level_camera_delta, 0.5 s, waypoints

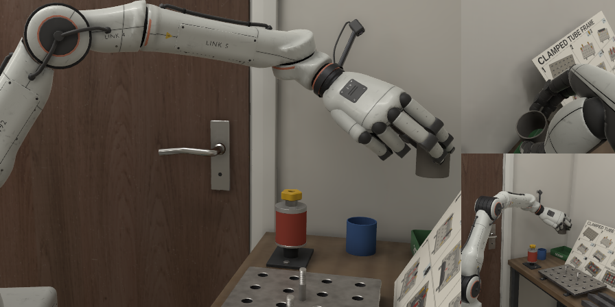R 339 175 1011, 73 67 13, 17 0 -98, 47, tips 21 31 176, 34 100 178, 9 100 177, -15 61 80, -31 59 72. Camera 388, 0 18 98, 100 1 0

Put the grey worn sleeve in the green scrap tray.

R532611500500497499485t501515497i499492498m500493498r500500500l501500500
